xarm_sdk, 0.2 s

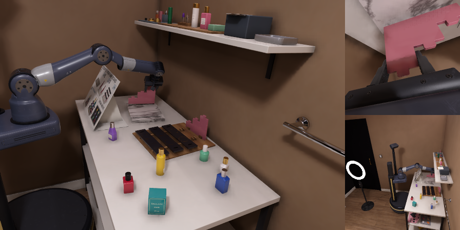R 774 -20 134, 27 60 -75, -90 44 3, 58. Base. Camera -179 -1192 605, 65 65 -40, 73 -69 7
arm.set_servo_cartesian([774.3, -19.7, 133.7, 177.9, 41.2, -117.3])
arm.set_gripper_position(449)
base.move(0.0, 0.0, 0.0)

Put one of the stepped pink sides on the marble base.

arm.set_servo_cartesian([777.7, -15.3, 131.8, 177.7, 41.0, -117.7])
arm.set_gripper_position(374)
base.move(-0.1, 0.2, 0.0)
